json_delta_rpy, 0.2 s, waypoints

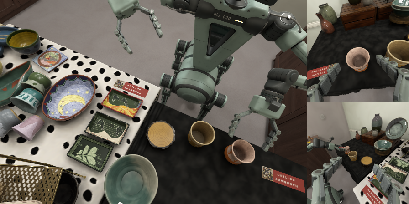R 487 -249 276, 53 74 -40, 64 -67 -37, 96. L 595 194 99, 77 -2 -64, -3 -100 0, 108. Camera 872 -104 628, -48 -10 -87, -36 93 9

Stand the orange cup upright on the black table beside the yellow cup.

{"right": {"position": {"x": -0.1, "y": -0.1, "z": 0.1}}, "left": {"position": {"x": -12.9, "y": 0.9, "z": 35.0}, "rotation": {"roll": -0.2, "pitch": 0.0, "yaw": -0.2}}}
